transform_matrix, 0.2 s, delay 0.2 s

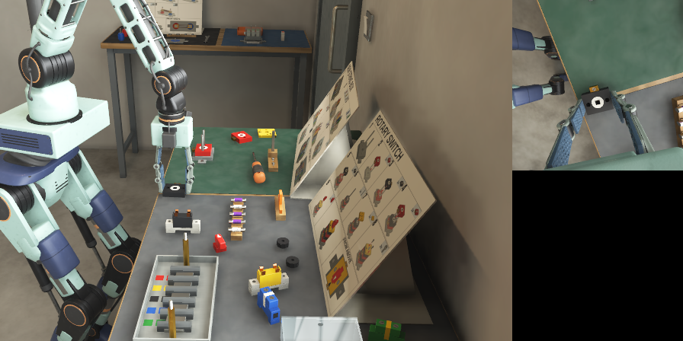R 421 -65 25, 0 0 -100, 97 24 0, 57. Base. Camera 958 -1170 681, -25 86 -45, 96 29 2
matrix: -0.243 0.970 -0.003 0.421 0.970 0.243 0.001 -0.065 0.002 -0.002 -1.000 0.025; gripper: 0.057
base: 0.000 0.000 0.000

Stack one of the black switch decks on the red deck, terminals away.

matrix: -0.243 0.970 -0.001 0.422 0.970 0.243 0.000 -0.065 0.001 -0.001 -1.000 0.061; gripper: 0.047
